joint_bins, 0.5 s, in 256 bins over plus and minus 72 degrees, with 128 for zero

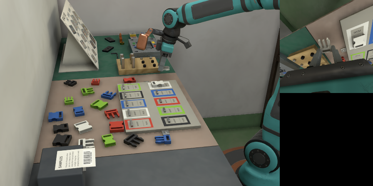R joints 55 -11 122 8 56 -44, 373 -405 52, 22 -11 -97, 28 96 -4, 33. Camera 756 857 614, -20 -86 -47, -97 23 -1

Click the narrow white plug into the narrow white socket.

118 123 131 107 128 214 43
